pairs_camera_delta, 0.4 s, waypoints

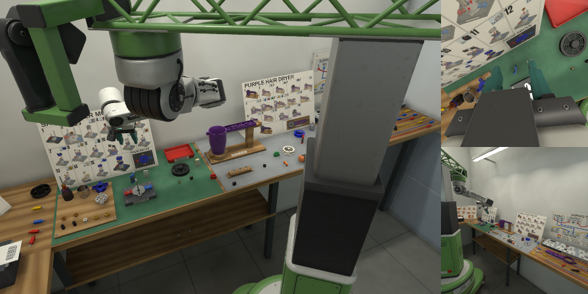R -373 -28 1151, 0 57 82, 100 -7 5, 46. Base. Camera 793, -3 -83 -55

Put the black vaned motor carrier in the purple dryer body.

position x=+0 y=+0 z=+0 | base forward=+69 left=+55 turn_left=-0.1
